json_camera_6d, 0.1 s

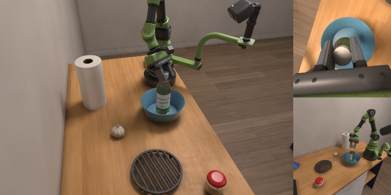R 78 -87 919, 40 90 19, -71 44 -55, 31. Camera 707, 0 -78 -62
{"arm": {"position": [0.078, -0.087, 0.919], "rotation": [0.573, -0.086, -0.815, -0.714, 0.435, -0.548], "gripper": 0.031}}

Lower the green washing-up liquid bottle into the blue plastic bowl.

{"arm": {"position": [0.077, -0.082, 0.924], "rotation": [0.574, -0.083, -0.814, -0.714, 0.435, -0.548], "gripper": 0.000}}
